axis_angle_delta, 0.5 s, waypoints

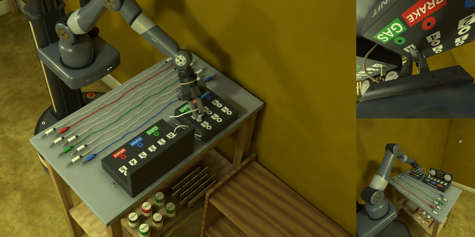R 720 120 876, 60 -16 -78, 25 97 0, 19. Base. Camera 1470 -730 2144, -47 46 -75, 68 73 2

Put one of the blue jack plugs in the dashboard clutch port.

position: -1.5 0.2 2.0; rotation: 0.21 0.98 -0.04 0.6; gripper: 2.3
base: 0.0 0.0 0.0
